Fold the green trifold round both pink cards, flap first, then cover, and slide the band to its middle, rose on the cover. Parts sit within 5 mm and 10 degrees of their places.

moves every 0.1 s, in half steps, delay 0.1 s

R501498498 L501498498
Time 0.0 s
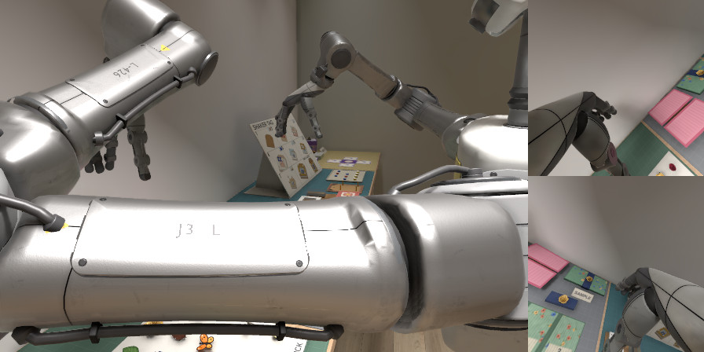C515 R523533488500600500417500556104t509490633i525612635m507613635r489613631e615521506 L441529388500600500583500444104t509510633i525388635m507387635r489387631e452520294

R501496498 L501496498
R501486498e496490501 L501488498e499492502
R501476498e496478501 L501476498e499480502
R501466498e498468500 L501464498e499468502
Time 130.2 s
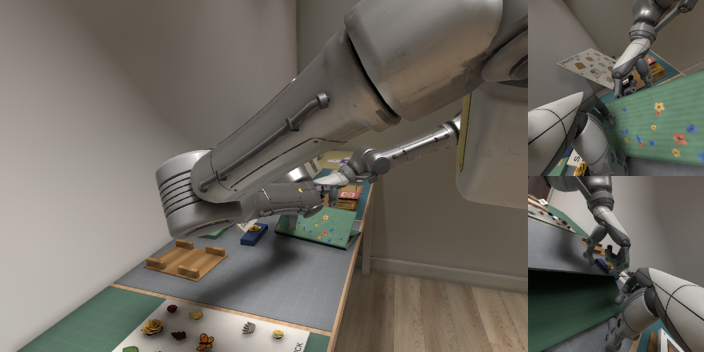C515 R536597492471596494405471492015t516529622i518572624m507547580r489544571e655525487 L517592473499598521498521402028t514481623i517422624m507453581r489457571e478535358

R493504504505494503500 L502502491506488501500t501496500i500502500
R496504499 L503502493506488501500t501496500
R499504496500498500500 L504502493508488500500t500498499i501507498m500500499r500500499
R499506496 L502504491508488500500t500492497i502513495m500500496r500500497
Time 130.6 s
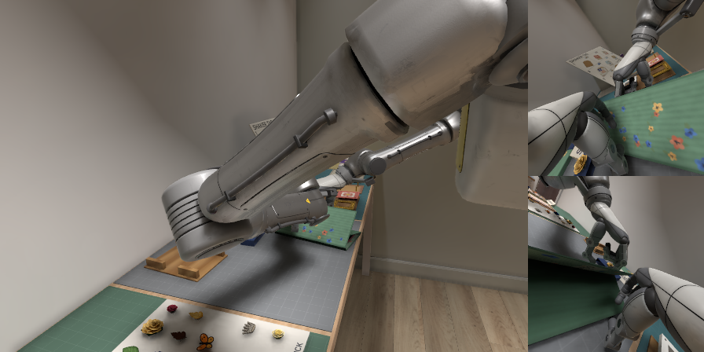C515 R534599493469595496406469485015t516529622i518572624m507547580r489544571e652523490 L517594472497596526508527404017t516473622i517427624m507453580r489456571e481541356

R500506498 L501506494506492501500t500499500i500498500m500499500r500500501
R499506496 L501508496504494499500m500500502
R501506496 L504508499r500500502
R501506496i499500500 L504508499
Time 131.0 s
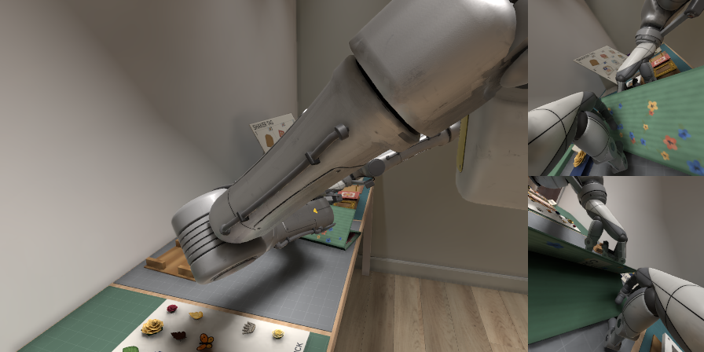C515 R534601493470595495406469485015t516529622i518572624m507547580r489544571e651523490 L518595471495595530515531406013t516470622i518429623m507453580r489457571e485546353

R501504496 L502508500
R499502496 L502508500
L502506500
R501500498i500501499 L501508498
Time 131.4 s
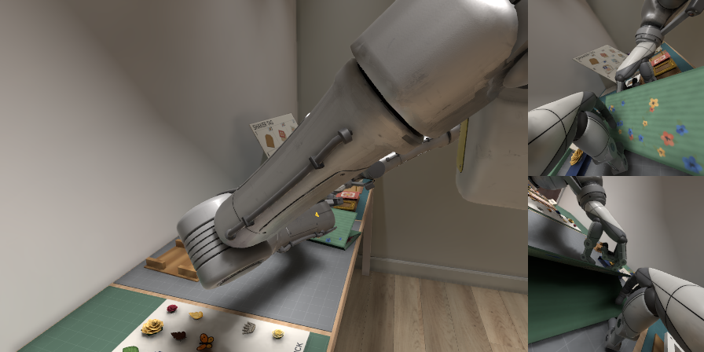C515 R534602493470595495406469485015t516529622i517572624m507547580r489544571e651523490 L518597471495595531515531406015t516471622i518427623m507453580r489457571e486548353

L502512500
L502514500i500499502
L502516500
L504518499i499498503
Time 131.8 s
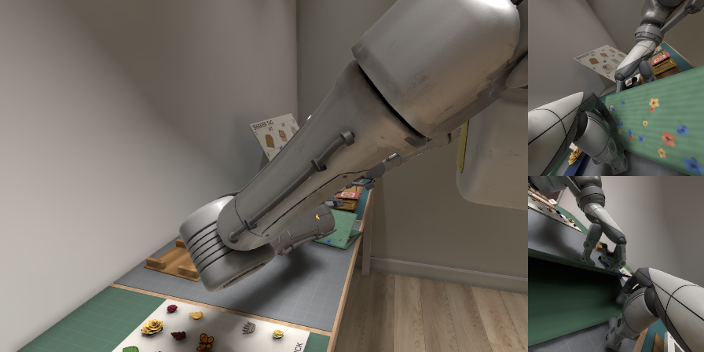C515 R534602493470595495406469485014t516530622i518572623m507547580r489544571e650523490 L518598472495595531515531406014t516471622i518429622m507453580r489457571e487549353

Ri500502501 L504516499i499497503
L504514499i499496503
Li499495504
Rt500498501
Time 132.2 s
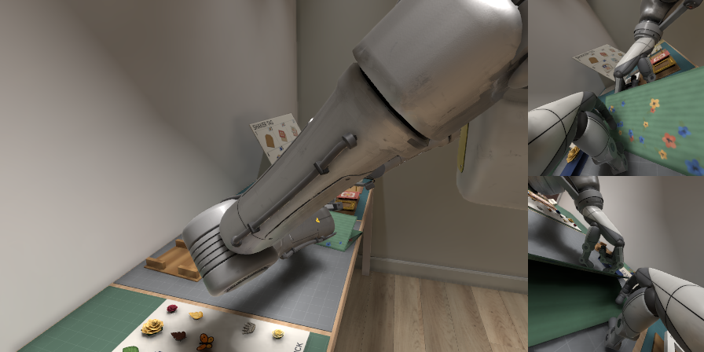C515 R534602493470595495406470485014t516529622i518572623m507547580r489544571e650523490 L518600472495595531515532406014t516471622i518430622m507453580r489457571e488550352

Li499494504
Ri499502501 Li499494504
Li498493505
Rt499498502
L504510499i498492505
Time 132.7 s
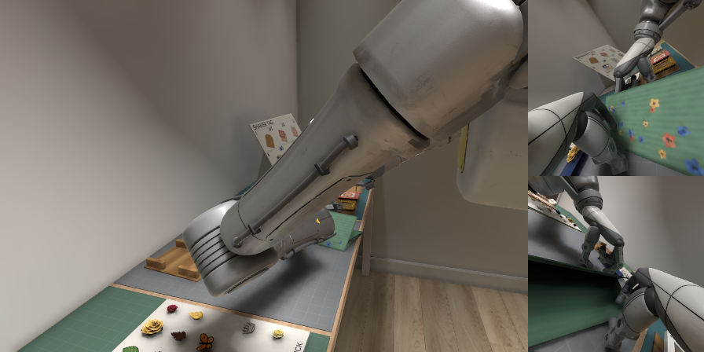C515 R534602493470595495406470485014t516529622i517572624m507547580r489544571e650523491 L518600472495595532515532407014t516471622i518429622m507453580r489457571e488550352

Rt499497502 L504508499i498492505
R497500495 L502506500i498491505
R497500495500510502500 L502504501
R497500497500520502500i500502500 L502504501
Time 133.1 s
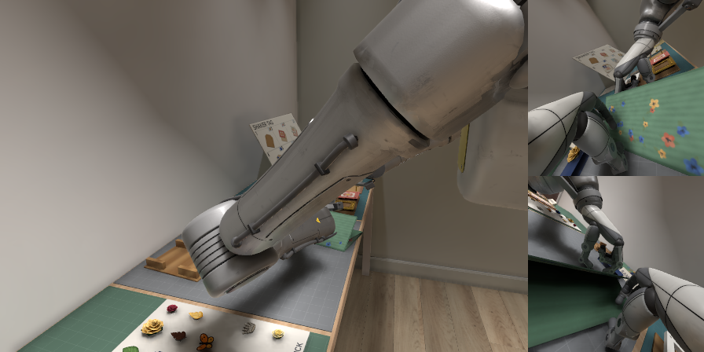C515 R534602493470595495406470485015t516529623i517572624m507547580r489544571e650523491 L518599471495595532515532406014t516471622i518429624m507453580r489457571e488550352

R500502498500530500500t500498500i500502499 Li498491504
R500502500502536500500
R500502502502538501500
R500500502502540501500t500500501 Li499493502
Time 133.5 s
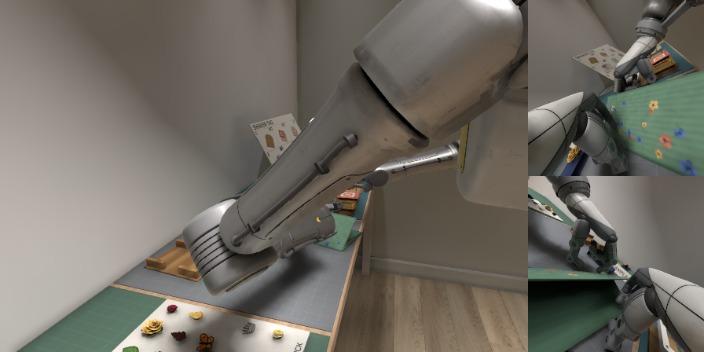C515 R534602494470595502405470506017t516527622i517573623m507547580r489544571e656541476 L518599471495595531515532406016t516471622i517425626m507453580r489457571e487550352

R500500502502540500500t500503500i500498500 Li499495500
R503500503502538500500t501508498i501493498m500500498r500500498 Lt500501500
R503500503502534501500t501512497i502489497m500500496r500500497 L501500498498510500500t499504500i499496499
R502498501502528501500t500499500i500502501m500500501r500500501 L501498498496518501500t499508500i500494498
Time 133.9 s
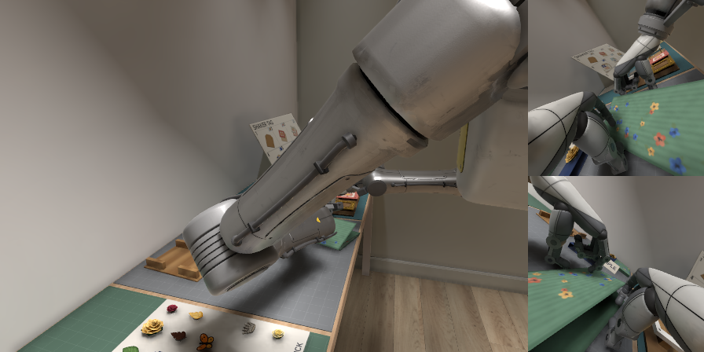C515 R535602496471595510410470531010t517531622i518569622m507547578r489544570e655559457 L518600472495595531515531406019t516471622i516420626m507453580r489457571e488550353

R502498500502518500500 L501498498494524501500t498510501i499493498
Rt499492502 L504498499494528499500t499509501i500495498
R500498500t499497500 L504498499494532499500t499504500i500499498
L504498499496532499500t500499500i500502499
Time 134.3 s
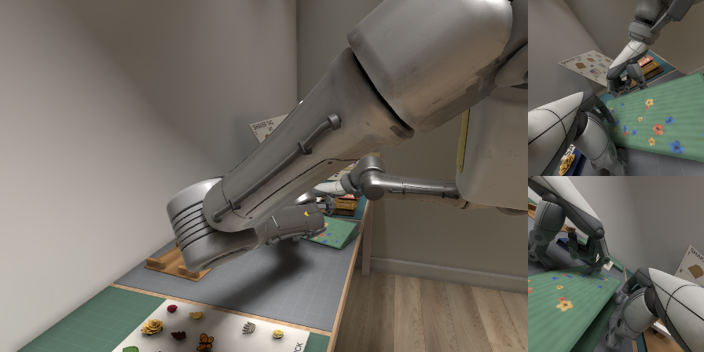C515 R535602496472595513414469540015t516529622i518573624m507547580r489544571e652566448 L519600472500596527497527404033t514482622i516413624m507453580r489457571e482543355

L503498497494530499500i500503500
L505498497494530499500i500503500
Rt500501501 L506500499494530501500i500503500
L506502499494530501500i500503500
